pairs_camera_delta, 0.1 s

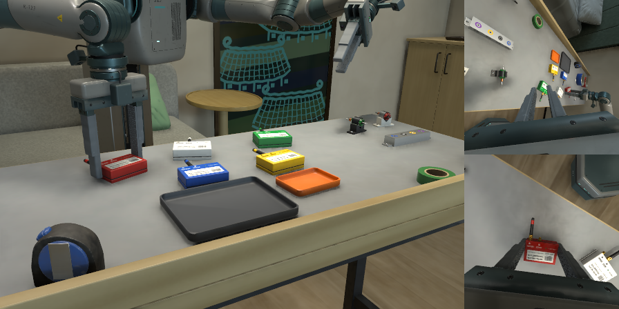R -219 19 778, -1 94 34, 67 -25 70, 79. L 265 -225 996, -43 82 -37, -36 -53 -77, 28. Camera 1095, 0 -94 -34

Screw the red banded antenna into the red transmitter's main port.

R: position x=+0 y=+1 z=+1 rotation rx=+0.2 ry=+0.1 rz=-0.1 grip=+27 | L: position x=+0 y=+0 z=+0
